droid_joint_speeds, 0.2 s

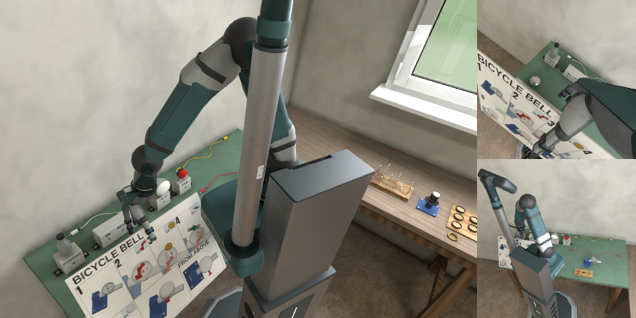R joints -72 14 134 21 54, 141 371 252, -52 -3 -85, 79 35 -50, 72, tips 15 -12 123, 15 106 124, 7 44 74. Torso joints 743. Camera -432 452 953, 66 -43 -61, -49 -87 9

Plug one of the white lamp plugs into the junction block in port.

[0.11, -0.10, -0.06, 0.17, -0.02, 0.49, 0.000, 0.086, 0.010, 0.001, -0.058, 0.006, 0.000, 0.000, 0.000, 0.000]
